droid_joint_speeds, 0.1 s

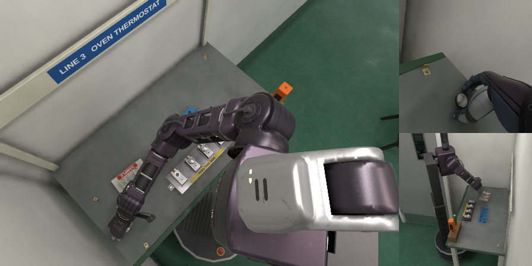R joints 37 8 -88 72 34 -34 9, 376 141 835, 0 0 -100, 39 92 0, 42, tips 13 12 105, 20 67 105, 5 66 105, -8 34 55, -19 34 49. Torso joints 854. Base. Camera 186 53 1824, 1 -32 -95, -97 -23 6

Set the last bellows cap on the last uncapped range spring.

[0.00, 0.00, 0.00, 0.00, 0.00, 0.00, 0.00, 0.50, -0.005, 0.028, -0.001, -0.005, -0.025, 0.000, 0.000, -0.028, -0.007, 0.000, 0.000, 0.000, 0.003, -0.007, 0.010, 0.000, 0.000, 0.000, 0.00]
